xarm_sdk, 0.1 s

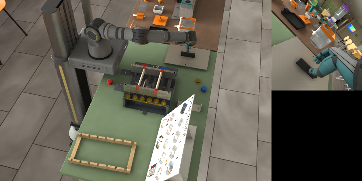R 547 242 76, 0 0 -100, 0 100 0, 26, tips 13 20 105, 18 58 105, 3 59 105. Base. Camera 668 -1268 1458, -19 61 -77, 96 27 -3
arm.set_servo_cartesian([546.9, 241.8, 76.2, 180.0, -0.2, -179.8])
arm.set_gripper_position(273)
arm.move_thumb(12.6, 20.2, 104.5)
arm.move_index(17.9, 58.3, 105.0)
arm.move_middle(2.9, 59.1, 105.0)
base.move(0.0, 0.0, 0.0)

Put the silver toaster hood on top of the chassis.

arm.set_servo_cartesian([547.6, 240.9, 68.9, 180.0, 0.0, -180.0])
arm.set_gripper_position(270)
arm.move_thumb(12.8, 20.4, 104.7)
arm.move_index(17.9, 58.4, 105.0)
arm.move_middle(3.0, 59.1, 105.0)
base.move(-0.1, 0.0, 0.0)
